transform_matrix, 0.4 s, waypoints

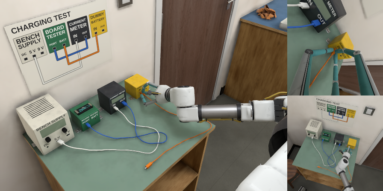R 734 -304 845, 87 -1 -49, 24 -86 44, 7, tips 0 -13 198, 3 3 197, -9 8 200. Camera 13 280 1593, 60 -49 -64, -64 -77 -1
matrix: 0.429 0.244 0.870 0.734 0.507 -0.862 -0.008 -0.304 0.747 0.445 -0.494 0.845; gripper: 0.007; thumb: 0.000 -0.013 0.198; index: 0.003 0.003 0.197; middle: -0.009 0.008 0.200

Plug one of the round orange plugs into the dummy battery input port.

matrix: 0.245 0.220 0.944 0.717 0.521 -0.851 0.062 -0.306 0.817 0.477 -0.323 0.836; gripper: 0.019; thumb: 0.000 -0.016 0.199; index: 0.012 0.008 0.199; middle: -0.015 0.010 0.200
